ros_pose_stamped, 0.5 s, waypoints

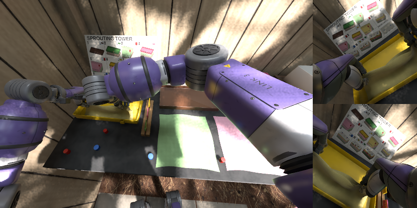R 514 80 84, 1 0 -100, 95 -31 0, 2, tips 15 30 124, 21 45 124, 5 48 125, -12 47 122. L 557 252 74, 1 0 -100, -95 31 -1, 2, tips 15 -43 121, 21 -58 124, 4 -61 124, -13 -57 122. Base. Camera 169 -16 482, 61 -13 -78, -21 -98 0
right_pose: {position: {x: 0.5138, y: 0.0801, z: 0.0842}, orientation: {x: 0.809, y: 0.587, z: 0.002, w: 0.001}}
right_gripper: {position: 0.0017}
right_thumb: {thumb_x: 0.0151, thumb_y: 0.0299, thumb_z: 0.1240}
right_index: {index_x: 0.0205, index_y: 0.0453, index_z: 0.1239}
right_middle: {middle_x: 0.0046, middle_y: 0.0478, middle_z: 0.1253}
right_ring: {ring_x: -0.0122, ring_y: 0.0466, ring_z: 0.1220}
left_pose: {position: {x: 0.5573, y: 0.2523, z: 0.0738}, orientation: {x: -0.586, y: 0.810, z: -0.002, w: 0.003}}
left_gripper: {position: 0.0016}
left_thumb: {thumb_x: 0.0154, thumb_y: -0.0429, thumb_z: 0.1215}
left_index: {index_x: 0.0210, index_y: -0.0580, index_z: 0.1240}
left_middle: {middle_x: 0.0044, middle_y: -0.0610, middle_z: 0.1241}
left_ring: {ring_x: -0.0128, ring_y: -0.0571, ring_z: 0.1218}
base: {forward: 0.0000, left: 0.0000, turn_left: 0.000}

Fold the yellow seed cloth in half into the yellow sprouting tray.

right_pose: {position: {x: 0.5268, y: 0.0755, z: 0.0741}, orientation: {x: 0.809, y: 0.587, z: 0.003, w: 0.002}}
right_gripper: {position: 0.0001}
right_thumb: {thumb_x: 0.0163, thumb_y: 0.0395, thumb_z: 0.1220}
right_index: {index_x: 0.0200, index_y: 0.0405, index_z: 0.1222}
right_middle: {middle_x: 0.0047, middle_y: 0.0452, middle_z: 0.1239}
right_ring: {ring_x: -0.0122, ring_y: 0.0465, ring_z: 0.1220}
left_pose: {position: {x: 0.5678, y: 0.2493, z: 0.0658}, orientation: {x: -0.587, y: 0.810, z: -0.002, w: 0.003}}
left_gripper: {position: 0.0000}
left_thumb: {thumb_x: 0.0155, thumb_y: -0.0442, thumb_z: 0.1210}
left_index: {index_x: 0.0209, index_y: -0.0569, index_z: 0.1236}
left_middle: {middle_x: 0.0044, middle_y: -0.0607, middle_z: 0.1236}
left_ring: {ring_x: -0.0128, ring_y: -0.0570, ring_z: 0.1218}
